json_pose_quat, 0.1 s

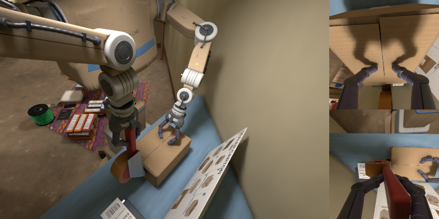R 321 -245 309, 0 -3 -100, 7 100 -3, 15, tips 0 -5 144, 0 27 146. L 352 -58 144, -3 -47 -88, 100 -9 1, 32, tips 0 26 145, 0 -23 145. Base. Camera 561 -408 741, -39 60 -70, 80 60 7
{"right": {"position": [0.321, -0.245, 0.309], "rotation": [0.001, 0.036, 0.999, -0.017], "gripper": 0.015, "thumb": [0.000, -0.005, 0.144], "index": [0.000, 0.027, 0.146]}, "left": {"position": [0.352, -0.058, 0.144], "rotation": [0.168, 0.715, 0.655, -0.178], "gripper": 0.032, "thumb": [0.000, 0.026, 0.145], "index": [0.000, -0.023, 0.145]}, "base": [0.000, 0.000, 0.000]}

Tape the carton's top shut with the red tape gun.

{"right": {"position": [0.322, -0.234, 0.309], "rotation": [0.000, 0.036, 0.999, -0.002], "gripper": 0.000, "thumb": [0.000, 0.017, 0.131], "index": [0.000, -0.012, 0.129]}, "left": {"position": [0.350, -0.057, 0.139], "rotation": [0.163, 0.715, 0.656, -0.179], "gripper": 0.038, "thumb": [0.000, 0.027, 0.146], "index": [0.000, -0.026, 0.146]}}
